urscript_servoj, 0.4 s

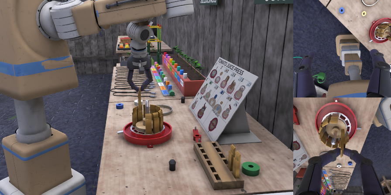R joints 106 52 -106 133 -66 -6 34, 342 -241 223, 21 21 -95, -71 70 0, 0, tips 0 -9 145, 0 8 146. L joints 142 -1 -125 81 -64 56 -101, 396 104 421, 0 0 -100, 0 -100 0, 126, tips 0 75 146, 0 -74 147. Torso joints 589. Base. Camera -452 -960 533, 72 62 -31, 65 -76 -2
servoj([1.8417, 0.9101, -1.8496, 2.3218, -1.1597, -0.1044, 0.5984]) # right
rq_move(254) # right
set_thumb([0.000, -0.009, 0.145]) # right
set_index([0.000, 0.008, 0.146]) # right
servoj([2.4836, -0.0201, -2.1813, 1.4154, -1.1219, 0.9855, -1.7684]) # left
rq_move(0) # left
set_thumb([0.000, 0.075, 0.146]) # left
set_index([0.000, -0.074, 0.147]) # left
set_torso([0.589])
set_base([0.000, 0.000, 0.0000])

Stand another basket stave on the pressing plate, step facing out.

servoj([1.6374, 0.7768, -1.9020, 2.2888, -1.0662, -0.3380, 0.6319]) # right
rq_move(255) # right
set_thumb([0.000, 0.009, 0.135]) # right
set_index([0.000, -0.020, 0.128]) # right
servoj([2.4856, -0.0215, -2.1812, 1.4137, -1.1227, 0.9880, -1.7689]) # left
set_base([0.000, 0.000, 0.0001])
